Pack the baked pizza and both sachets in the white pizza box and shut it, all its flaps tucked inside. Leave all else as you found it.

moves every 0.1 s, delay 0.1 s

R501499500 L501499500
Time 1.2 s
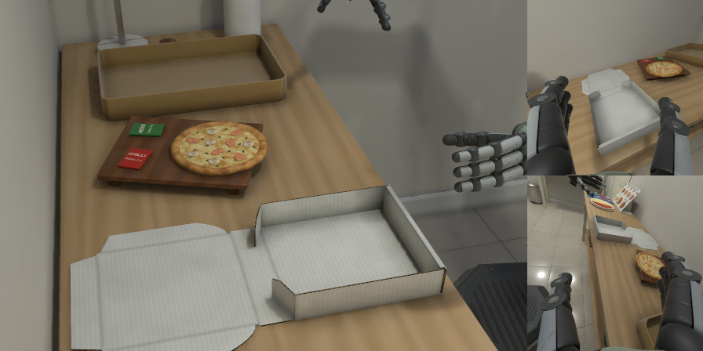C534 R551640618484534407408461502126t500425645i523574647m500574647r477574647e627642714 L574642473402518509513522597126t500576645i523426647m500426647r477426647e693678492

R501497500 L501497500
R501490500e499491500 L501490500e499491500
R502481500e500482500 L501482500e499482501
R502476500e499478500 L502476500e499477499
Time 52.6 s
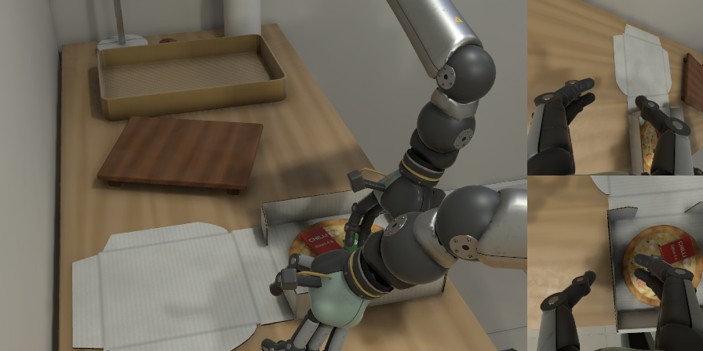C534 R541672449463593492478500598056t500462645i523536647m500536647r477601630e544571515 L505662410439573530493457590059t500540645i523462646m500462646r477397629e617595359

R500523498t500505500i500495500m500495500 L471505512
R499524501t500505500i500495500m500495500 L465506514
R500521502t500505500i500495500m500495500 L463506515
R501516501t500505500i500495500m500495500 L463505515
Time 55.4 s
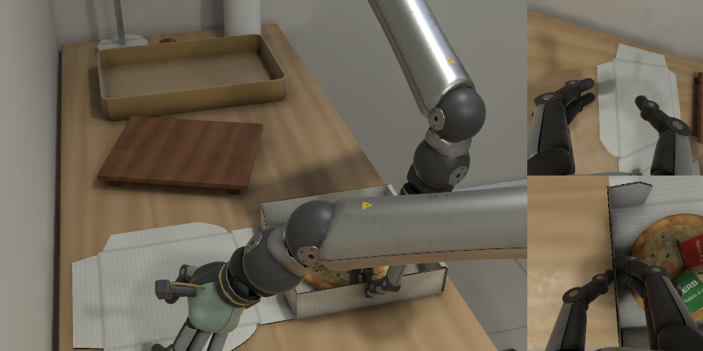C534 R541686448463593492478500597000t500491645i523507646m500507646r477589640e544580512 L467678422439574530492457590059t500540645i523462646m500462646r477397629e582603385

R499473509488500498500 L499505503
R499474510488500497500 L499506504
R499479509491499497500 L499505504
R499485506493499499500 L499504504
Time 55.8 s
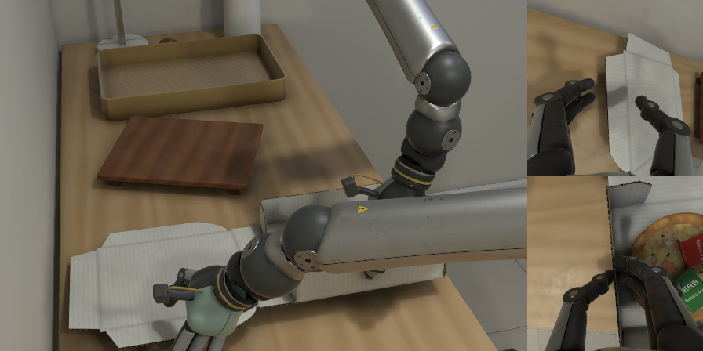C534 R540677451467592478479516596000t500492645i523507646m500507646r477589640e538575526 L466680423439574530492457590059t500540645i523462646m500462646r477397629e581605386

R501491503 L498503506
R501495502499500500500 L498504508
L498503511
L498502513
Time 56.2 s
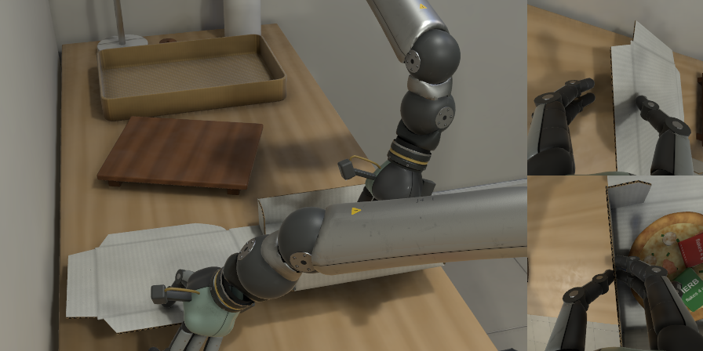C534 R540673452468590472479522595000t500492645i523507646m500507646r477589640e537573532 L465682425439574530492457590059t500540645i523462646m500462646r477397629e580606388

R501499501500499500500 L497501514
L497500515
L498499513
R501500501 L499499508
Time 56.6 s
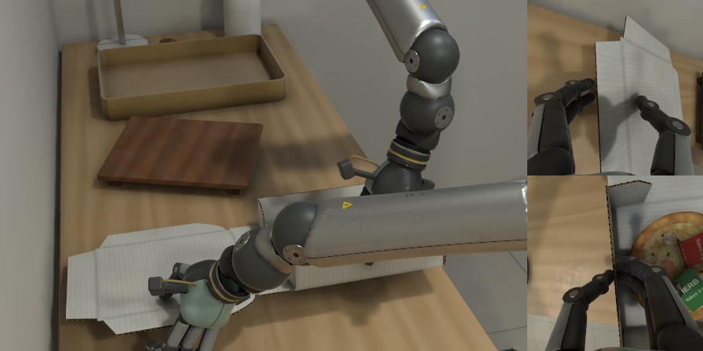C534 R540673452468590472478522595000t500492645i523507646m500507646r477589640e537573533 L463683431439574530492457590059t500540645i523462646m500462646r477397629e578607392

R501503500502500500500 L499498505500500501500
R502507498504500501500 L499495503499500503500
R503512496506499502500 L498493501498499504500
R503516494509499503500 L496491499498498505500
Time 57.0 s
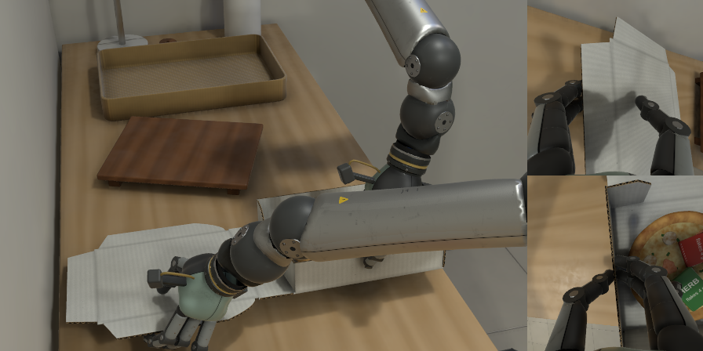C534 R540675451467591474478519596000t500492645i523507646m500507646r477589640e537574530 L462683433438573529493457590059t500540645i523462646m500462646r477397629e577607392

R503519494511500503500 L495488500498498506500
R503522494511500503500 L494487500497499507500i500501501
R503518496509499502500 L495489500497499506500
R502508499t500513494m500489495 L498493502
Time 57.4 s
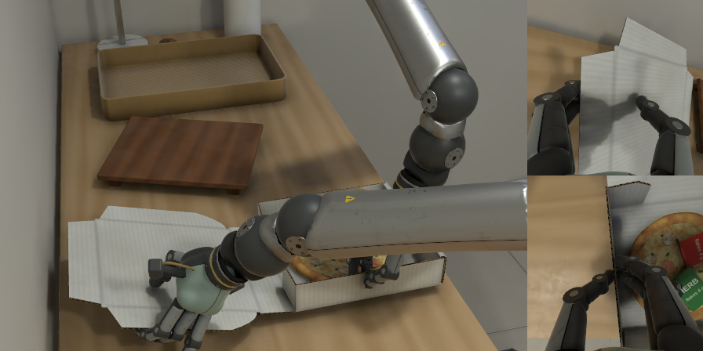C534 R541684449464593488478504597000t500492645i523507646m500507646r477589640e543579515 L460678432431568525494460591059t500540645i523461646m500462646r477397629e579607391

R502501501501500501500
L501498503i500502500
Li500502500
hold
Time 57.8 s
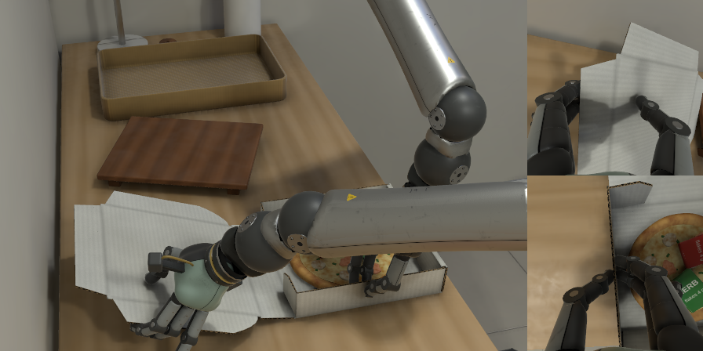C534 R541686448463593492478500598000t500492645i523507646m500507646r477589640e544580512 L459677432429567524494461592060t500540645i523461647m500462646r477397629e579607390

Rt500507497i500495498m500494498 Li500503499
Rt500499500i500499500m500499500
Ri500501500m500501500
Rt500499500
Ri500501499m500501499
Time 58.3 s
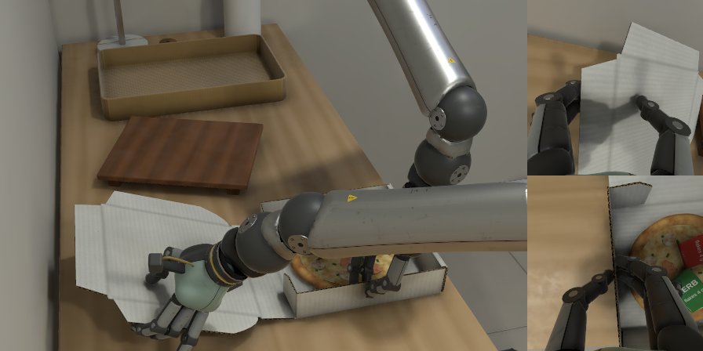C534 R541686448463593492478500597001t500490645i523509647m500509647r477589640e544580512 L459677432430567524494461592060t500540645i523463646m500462646r477397629e579607390

Rt500499499 Li500501500
Rt500495500i500505500m500505500r500501499
Rt500491500i500509500m500510500r500507495
Rt500489500i500511500m500511500
Rt500488500i500512500m500512500r500508494 Li500500501
Rt500487500i500512500m500511500r500506495
